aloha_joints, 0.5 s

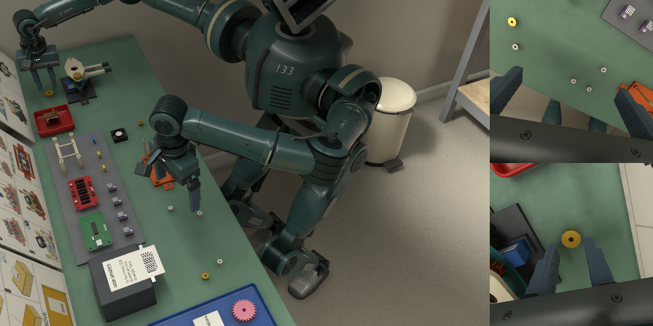R joints -58 123 36 56 -61 80 -76, 497 -556 862, -1 0 -100, 90 -43 -1, 31. L joints 109 28 -89 79 -75 103 -127, 508 134 991, 0 0 -100, 0 -100 0, 110. Torso joints 260. Base. Camera 899 772 1839, -47 -51 -72, -75 66 2
[1.906, 0.487, -1.557, 1.385, -1.308, 1.790, -2.211, 1.00, -1.012, 2.155, 0.634, 0.982, -1.064, 1.391, -1.327, 0.28, 0.260, 0.000, 0.000, 0.000]

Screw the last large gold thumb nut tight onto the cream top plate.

[1.906, 0.486, -1.557, 1.384, -1.307, 1.790, -2.211, 1.00, -1.031, 2.150, 0.632, 0.989, -1.061, 1.362, -1.330, 0.28, 0.260, 0.000, 0.000, 0.000]
